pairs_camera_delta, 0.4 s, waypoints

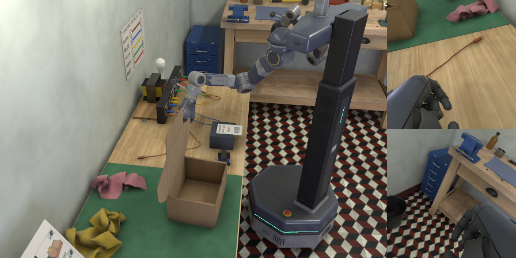R 479 -541 2324, -20 82 53, -13 -56 82, 9, tips 18 30 107, 18 64 108, 6 43 74, -10 40 66, -22 40 59. L -80 -25 1846, -40 64 66, 1 -72 70, 9, tips 17 -30 106, 18 -65 108, 7 -44 74, -10 -39 64, -22 -39 59. Base. Camera 1089, -1 -82 -57

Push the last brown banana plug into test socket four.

R: position x=-1 y=+0 z=+0 grip=+1 thumb thumb_x=+0 thumb_y=+0 thumb_z=+0 index index_x=+0 index_y=+0 index_z=+0 middle middle_x=+0 middle_y=+0 middle_z=+0 ring ring_x=+0 ring_y=+0 ring_z=+0 little little_x=+1 little_y=+0 little_z=+0 | L: position x=-48 y=+47 z=-66 rotation rx=-4.7 ry=-3.8 rz=-2.5 grip=-1 thumb thumb_x=+0 thumb_y=+0 thumb_z=+0 index index_x=-1 index_y=+0 index_z=+0 middle middle_x=+0 middle_y=+0 middle_z=+0 ring ring_x=+0 ring_y=+0 ring_z=+2 little little_x=+0 little_y=+0 little_z=+1 | base forward=+0 left=+0 turn_left=+0.0
